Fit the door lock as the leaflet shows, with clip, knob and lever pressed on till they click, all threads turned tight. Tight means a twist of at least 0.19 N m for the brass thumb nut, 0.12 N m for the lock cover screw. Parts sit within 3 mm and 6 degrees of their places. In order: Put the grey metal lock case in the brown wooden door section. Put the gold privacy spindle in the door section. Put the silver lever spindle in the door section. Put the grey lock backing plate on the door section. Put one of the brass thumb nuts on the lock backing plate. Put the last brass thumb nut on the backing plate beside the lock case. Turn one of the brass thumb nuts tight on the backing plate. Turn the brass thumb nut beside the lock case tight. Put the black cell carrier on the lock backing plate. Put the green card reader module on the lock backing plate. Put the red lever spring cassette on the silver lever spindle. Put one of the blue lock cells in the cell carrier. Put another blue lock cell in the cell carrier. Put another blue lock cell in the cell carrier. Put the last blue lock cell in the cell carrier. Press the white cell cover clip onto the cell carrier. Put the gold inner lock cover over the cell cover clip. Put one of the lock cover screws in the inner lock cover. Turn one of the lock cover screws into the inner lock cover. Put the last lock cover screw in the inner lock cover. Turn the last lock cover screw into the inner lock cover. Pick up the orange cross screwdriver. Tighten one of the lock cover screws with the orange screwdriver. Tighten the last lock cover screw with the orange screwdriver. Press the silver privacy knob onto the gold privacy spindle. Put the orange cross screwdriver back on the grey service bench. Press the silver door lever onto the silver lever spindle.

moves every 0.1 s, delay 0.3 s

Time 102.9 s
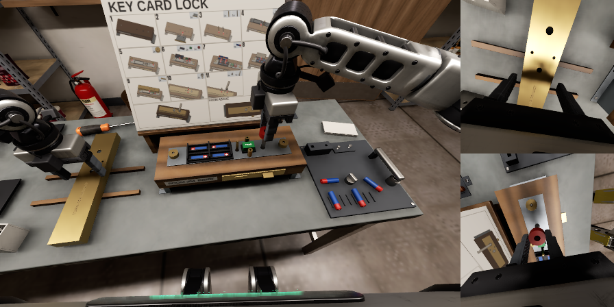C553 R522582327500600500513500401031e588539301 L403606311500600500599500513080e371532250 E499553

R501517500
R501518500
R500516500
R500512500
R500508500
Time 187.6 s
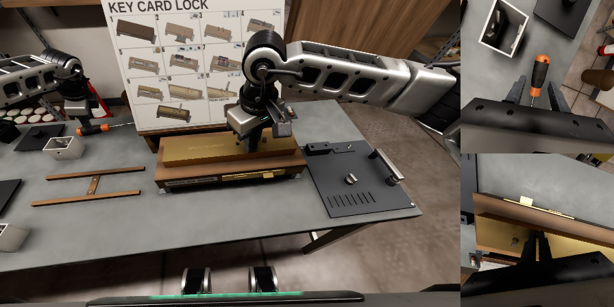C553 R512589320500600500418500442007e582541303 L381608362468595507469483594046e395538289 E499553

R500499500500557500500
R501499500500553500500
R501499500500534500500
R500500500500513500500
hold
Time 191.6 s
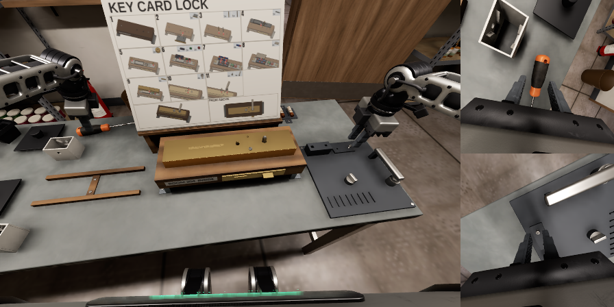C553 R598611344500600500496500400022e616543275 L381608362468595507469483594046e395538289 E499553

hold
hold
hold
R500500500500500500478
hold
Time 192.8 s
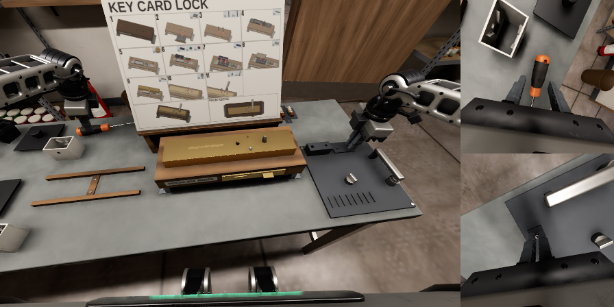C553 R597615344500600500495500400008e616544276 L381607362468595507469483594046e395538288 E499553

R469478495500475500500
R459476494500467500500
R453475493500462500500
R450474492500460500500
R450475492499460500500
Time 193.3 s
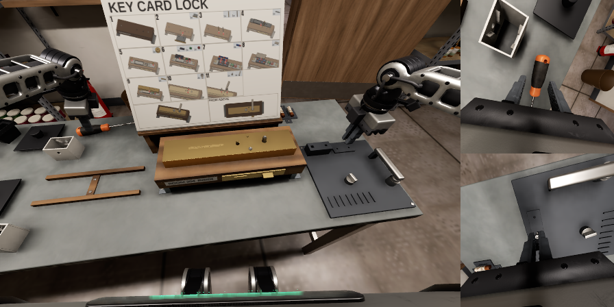C553 R588606342500600500521500402008e616541276 L380607362468595507469483594046e395538289 E499553

R450475493499460500500
R450475493500460500500
R450475492500460500500
R450476492499460500500
R448480493499459500500
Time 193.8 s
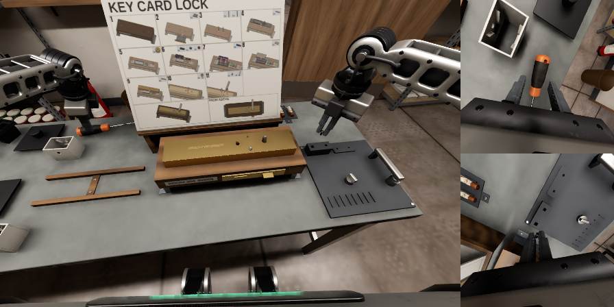C553 R562592339500600500581500442008e611539284 L381607362468595507469483594046e395538288 E499553

R447484493500458500500
R446488492500456500500
R446491492500456501500
R448500492500458501500e463497519
R453508493500463500500e466499515
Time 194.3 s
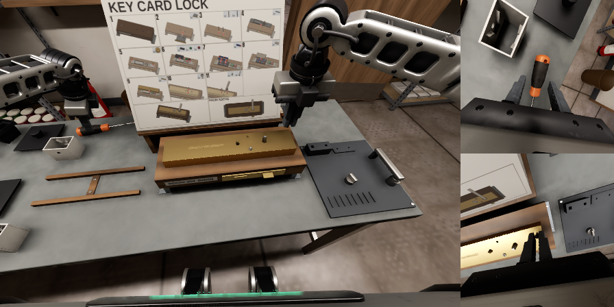C553 R534581334501600500599499515008e597535296 L381607362468595507469483594046e395538289 E499553

R469514495500475500500
R485516497500487500500
R496511499
hold
R500500500
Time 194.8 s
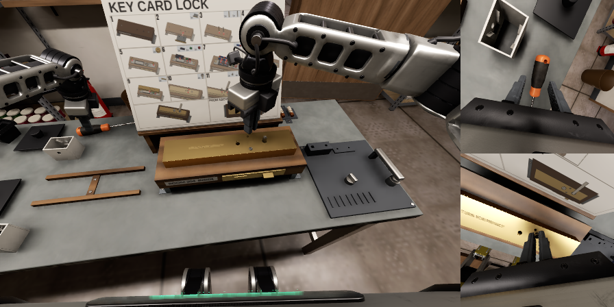C553 R512584331501600500571500570008e579535305 L381608362468595507469483594046e396538289 E499553

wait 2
R500501500
R500502500
R500504500
R500504500
R500505500
R500505500
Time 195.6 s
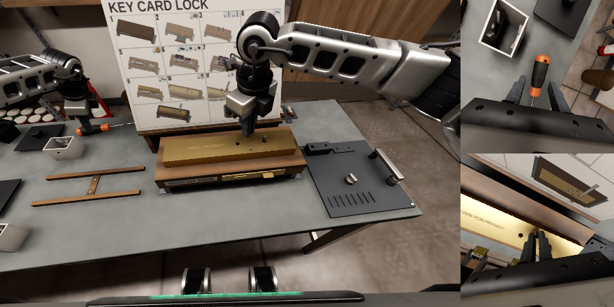C553 R511586331500600500570500572008e578536306 L381607362468595507469483594046e395538289 E499553

R500504500
R500503500
hold
hold
R500501500500523500500
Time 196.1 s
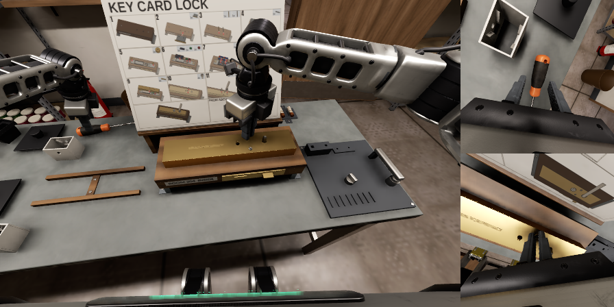C553 R511588331500600500570500572008e578537305 L381607362468595507469483594046e395538288 E499553

R500501500500546500500
R500501501500556500500
R500501501500557500500
R500501501501558500500
R500501501501558500500
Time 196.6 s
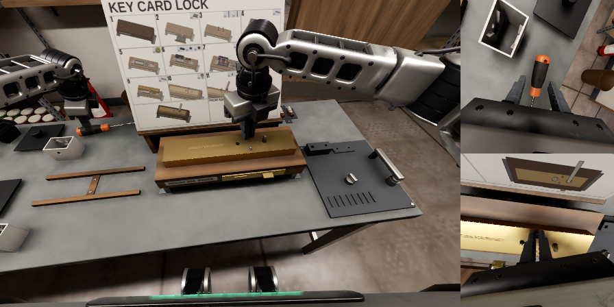C553 R511588331500600500593500537008e578538305 L381608362468595507469483594046e395538289 E499553

R500501501500557500500
R500501501500557500500
R500501501500557500500
R501501501500557500500
R501501501500557500500
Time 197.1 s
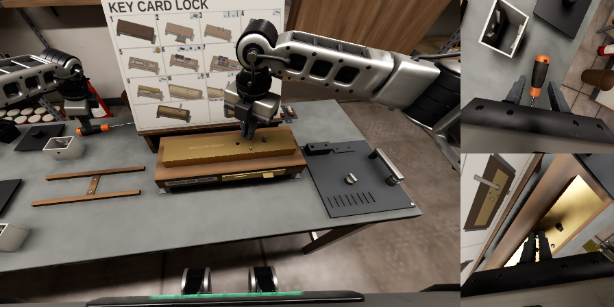C553 R511589331500600500578500438008e578540305 L381607362468595507469483594046e395538289 E499553

R501501501500557500500
R501501501500557500500
R501501500500557500500
R501501500500558500500
R501501500500557499500
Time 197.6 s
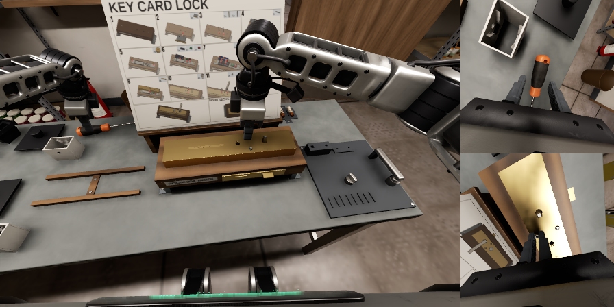C553 R511589331500600500485500401008e578542305 L381607362468595507469483594046e396538289 E499553

R501501500500557499500
R501501500500557500500
R501501500500557500500e501499500
R501501500500557500500
R501501500500557500500
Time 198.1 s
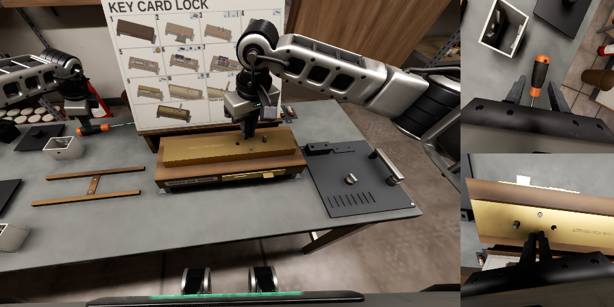C553 R511589331500600500407500464008e577545304 L381608362468595507469483594046e396538289 E499553

R501501500499557500500e499502500
R500501500499557500500e501495501
R500501500500557500500
R500501500500557500500
R500501500500553500510
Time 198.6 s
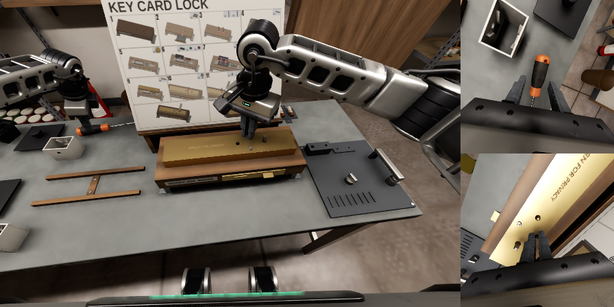C553 R511588331500600500422500563008e577546304 L381607362468595507469483594046e395538289 E499553

R500501500500534500507
R500500500500513500500
hold
hold
hold
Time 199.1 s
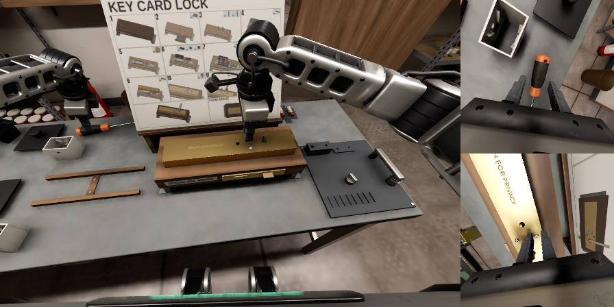C553 R511589331500600500493500600015e577546304 L381607362468595507469483594046e395538288 E499553

hold
R499500500500476500500
R499500500500453500500
R500499500500444500500
R501499500500444500500
R500500500500443500500
R500500500500443500500
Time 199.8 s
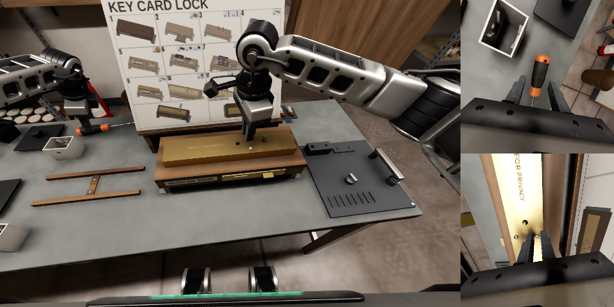C553 R511589331500600500461500592015e577545304 L381607362468595507469483594046e395538288 E499553

R500499500500443500500
R501500500500443500500
R500500500500443500500
R500500500500443500500
R500500500500443500500
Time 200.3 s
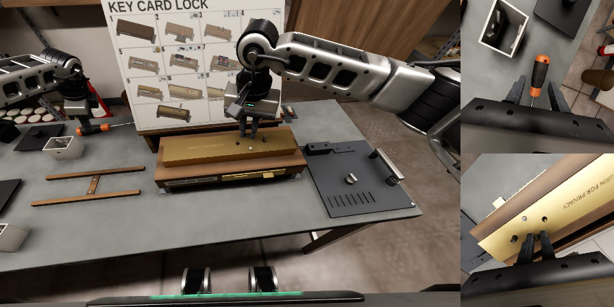C553 R511588331500600500401500513015e578542305 L381607362468595507469483594046e395538288 E499553

R500500500500443500500
R500500500500443500500
R500500500500444500500
R500500500500444500500
R500500500500443500500
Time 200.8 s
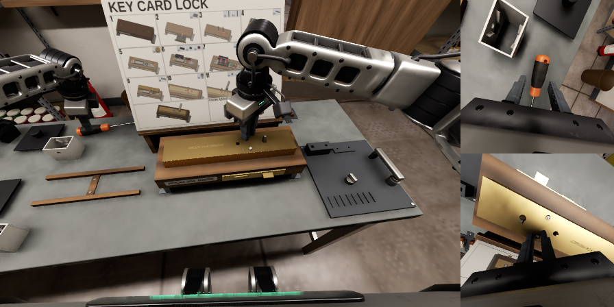C553 R511588331500600500440500420015e578540305 L381607362468595507469483594046e395538288 E499553

R500500500500443500500
R500500500500443500500
R500500500500443500500
R500500500500443500500
R500500500499443500500
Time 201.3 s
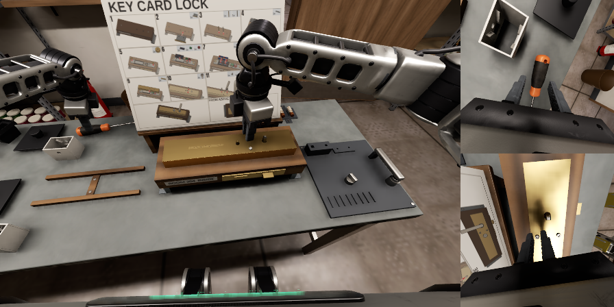C553 R511589331500600500538500408015e578538305 L381607362468595507469483594046e395538288 E499553

R500500500499443500500
R500500500500443500500
R500500500500443500500
R500500500500443500500
R499500500500447500485
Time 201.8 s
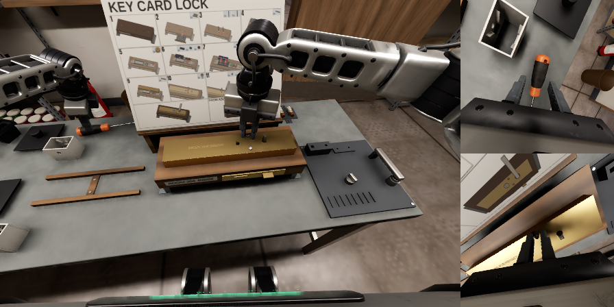C553 R511589331500600500599500487015e579536305 L381607362468595507469483594046e395538288 E499553

R500500500500467500500
R500500500500488500500
hold
hold
hold
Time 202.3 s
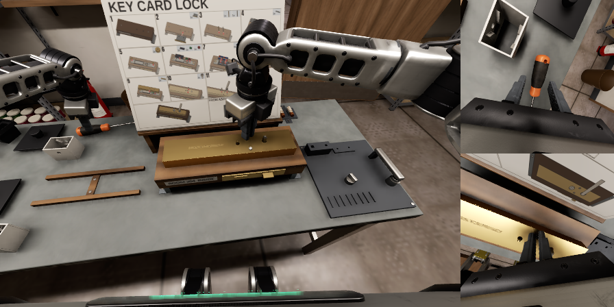C553 R511589331500600500571500570008e579535306 L381607362468595507469483594046e395538289 E499553

R500500500500523500500
R500500500500546500500
R500500500500556500500
R500500500500557500500
R500500500500557500500
R500500500500557500500
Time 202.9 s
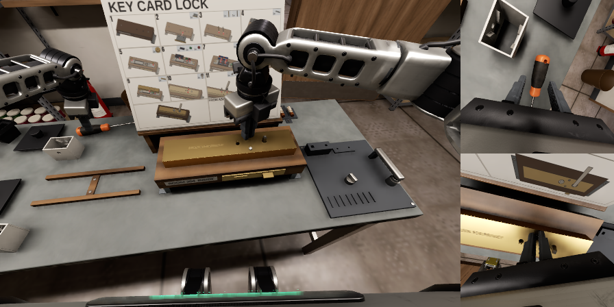C553 R511589331500600500589500545008e579535306 L381607362468595507469483594046e395538288 E499553

R501500500500557500500
R501499500500557500500
R501499500500557500500
R501499500500557500500
R501499500500557500500
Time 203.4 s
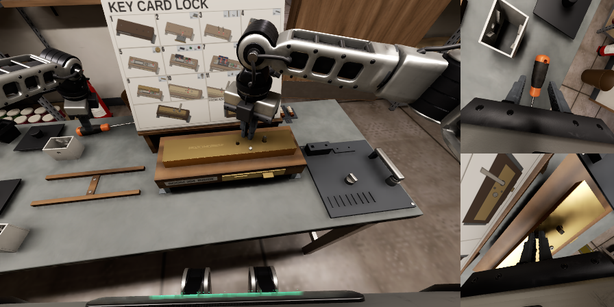C553 R511589331500600500584500446008e579537305 L381607362468595507469483594046e395538288 E499553

R501499500500557500500
R501499500500557500500
R501499500500557500500
R501499500500557500500
R501499500499557500500
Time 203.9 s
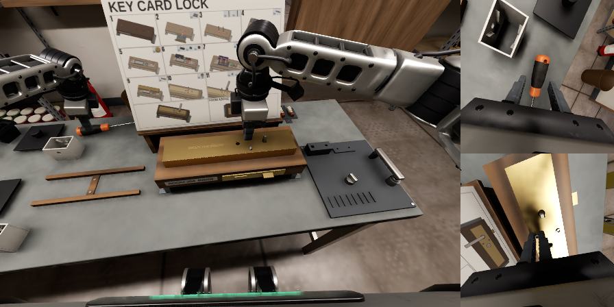C553 R511589331500600500495500400008e579539305 L381607362468595507469483594046e396538288 E499553

R501499500499557500500
R501499500500557500500
R501499500500557500500
R501499500500557500500
R501499500500558500500
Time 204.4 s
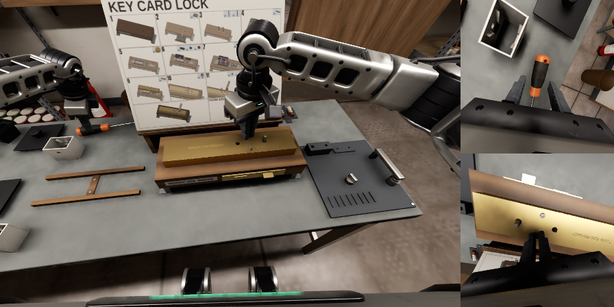C553 R511589331500600500411500454008e578541305 L381607362468595507469483594046e395538288 E499553

R500499500500558500500
R500499500500557500500
R500499500500557500500e499501500
R500499500499557500500
R500499500499553500510
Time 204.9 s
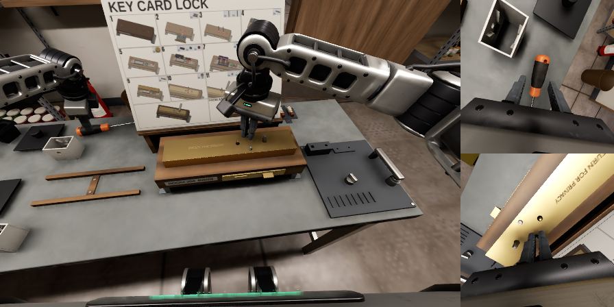C553 R511589331500600500416500555008e578544304 L381607362468595507469483594046e395538288 E499553

R500499500500534500507
hold
hold
hold
hold
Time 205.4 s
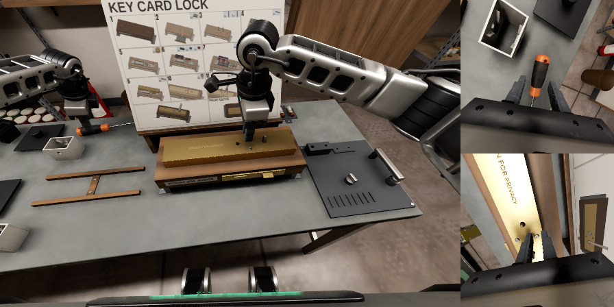C553 R511589331500600500492500600015e577546304 L381608362468595507469483594046e395538289 E499553

R500500500500477500500
R500500500500454500500
R501500500500444500500
R500500500500443500500
R500500500500443500500
R500500500500443500500
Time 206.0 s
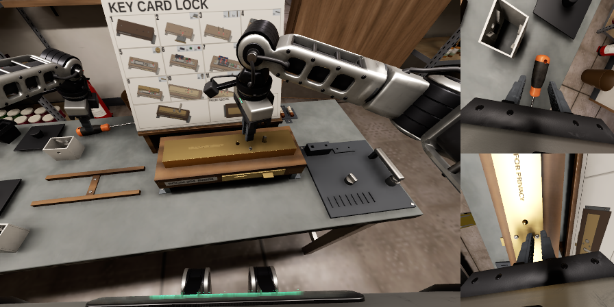C553 R511589331500600500462500592015e577545304 L381608362468595507469483594046e395538289 E499553

R500500500500443500500
R500500500500443500500
R500500500500443500500
R500500500500443500500
R500500500500443500500
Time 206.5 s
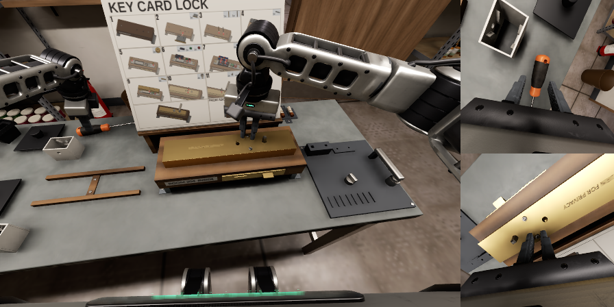C553 R511589331500600500401500513015e578542305 L381608362468595507469483594046e395538289 E499553

R500500500500443500500
R500500500500443500500
R500499500500443500500
R500499500500443500500
R500500500500444500500
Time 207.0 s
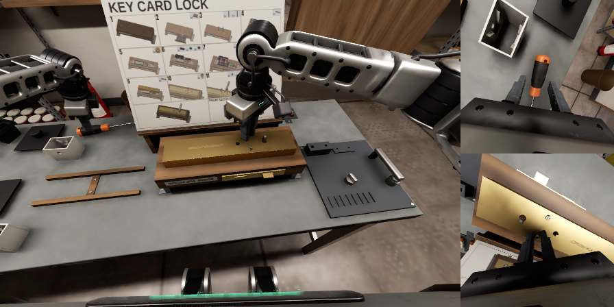C553 R511589331500600500439500420015e578539305 L381608362468595507469483594046e395538289 E499553

R500501500500444500500
R500500500500443500500
R500500500500443500500
R500500500500443500500
R500500500500443500500
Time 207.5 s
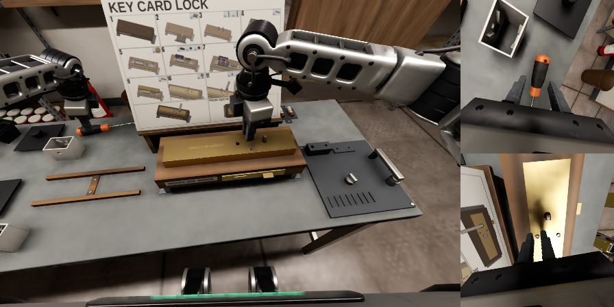C553 R511589331500600500538500408015e578537305 L381608362468595507469483594046e395538289 E499553

R500500500500443500500
R500500500500443500500
R500500500500443500500
R500500500500443500500
R500500500500447499500
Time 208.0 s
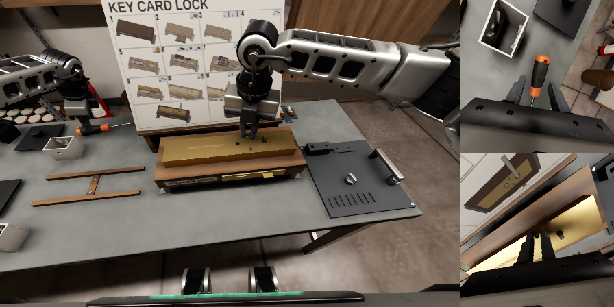C553 R511589331500600500599500487015e579536305 L381608362468595507469483594046e395538289 E499553

R500500500500467499500
R500500500500488500500
hold
R500500500500500500485
hold
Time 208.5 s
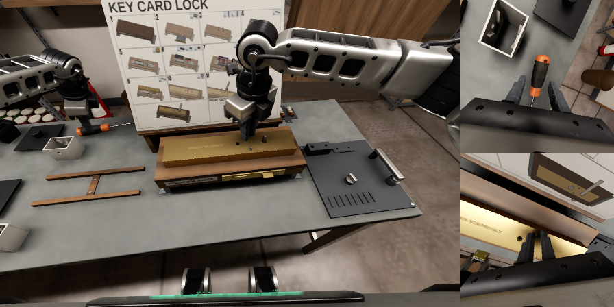C553 R511589331500600500571500570015e579535306 L381608362468595507469483594046e395538289 E499553

hold
hold
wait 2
R500500500500523500500
R500500500500547500500
R500500500500556500500
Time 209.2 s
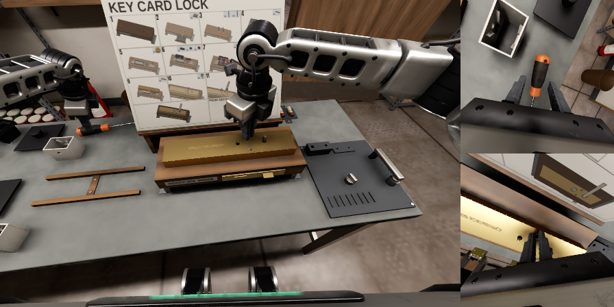C553 R511589331500600500570500572008e579535306 L381607362468595507469483594046e395538289 E499553

R500500500500557500500
R500500500500557500500
R500500500500557500500
R501500500500557500500
R501500500500557500500
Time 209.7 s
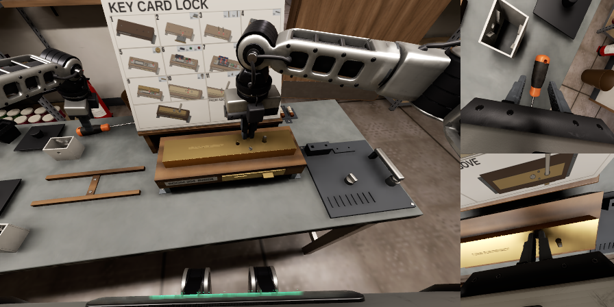C553 R511589331500600500600500505008e579536306 L381608362468595507469483594046e395538289 E499553

R501500500500557500500
R501500500500557500500
R501500500500557500500
R501500500500557500500
R501500500500557500500
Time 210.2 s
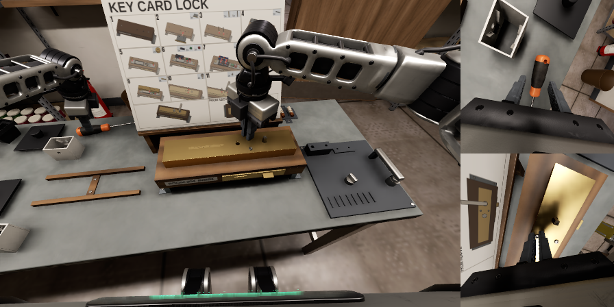C553 R511589331500600500555500416008e578537305 L381608362468595507469483594046e396538288 E499553

R501500500500557500500
R501500500500557500500
R501500500500557500500
R501499500500557500500
R501499500500557500500
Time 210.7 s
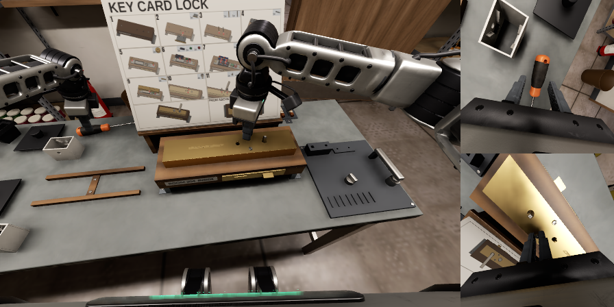C553 R511589331500600500455500411008e578540305 L381608362468595507469483594046e396538289 E499553

R501499500500557500500
R501499500500557500500
R501499500500557500500
R500499500500557500500
R500499500500557500500
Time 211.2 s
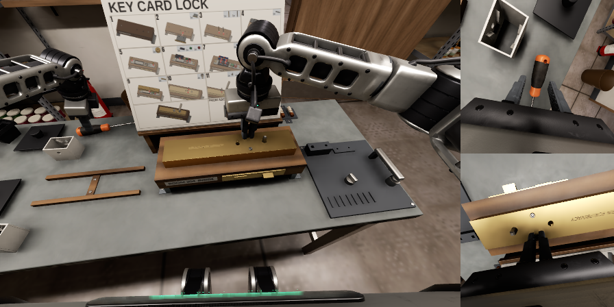C553 R511589331500600500400500495008e578542305 L381608362468595507469483594046e396538288 E499553

R500499500500557500500
R500499500500557500500
R500499500500553500510
R500499500500534500507
hold
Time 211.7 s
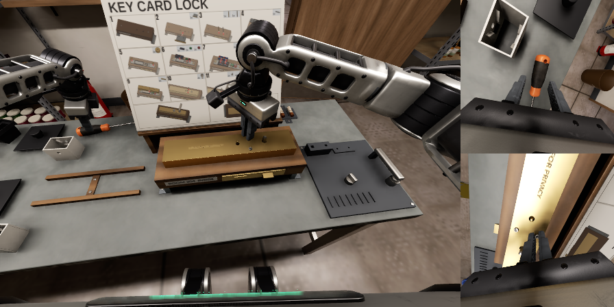C553 R511589331500600500445500584008e577545304 L381608362468595507469483594046e395538288 E499553

hold
hold
hold
R500500500500477500500 L497505502
R500500500500454500500 L494511504
R500500500500444500500 L493516504499501500500
